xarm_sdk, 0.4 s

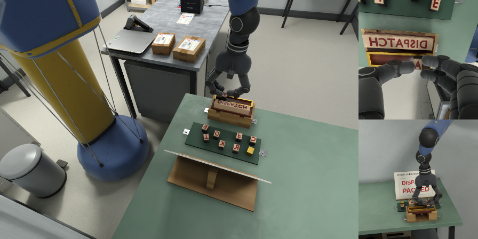R 802 146 90, -6 -3 -100, -97 -25 7, 11, tips 0 -18 159, 15 15 160, -15 15 160. Base. Camera 989 -376 589, -40 51 -76, 82 57 -5
arm.set_servo_cartesian([801.5, 146.4, 90.3, 176.0, -0.9, -75.6])
arm.set_gripper_position(59)
arm.move_thumb(0.0, -17.7, 158.9)
arm.move_index(15.2, 15.3, 160.2)
arm.move_middle(-15.2, 15.2, 160.2)
base.move(0.0, 0.0, 0.0)

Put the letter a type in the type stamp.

arm.set_servo_cartesian([801.6, 146.0, 90.3, 176.0, -0.9, -75.6])
arm.set_gripper_position(89)
arm.move_thumb(0.0, -21.2, 158.9)
arm.move_index(15.2, 18.5, 160.2)
arm.move_middle(-15.2, 18.4, 160.2)
